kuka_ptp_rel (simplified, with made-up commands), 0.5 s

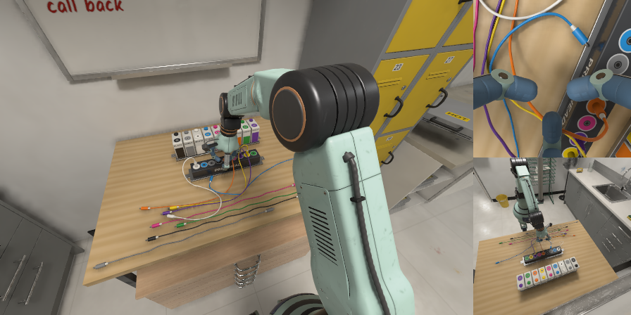R joints -4 27 88 11 57 8, 537 76 131, 2 17 -99, 98 -17 -1, 29, tips 0 -22 133, 19 11 133, -19 11 133. Torso joints 291. Base. Camera 49 184 647, 68 -23 -70, -32 -95 0

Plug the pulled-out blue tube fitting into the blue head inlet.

PTP_REL {A1 -7.56, A2 9.13, A3 -7.05, A4 -9.75, A5 -0.92, A6 1.23}
GRIP(29.0)
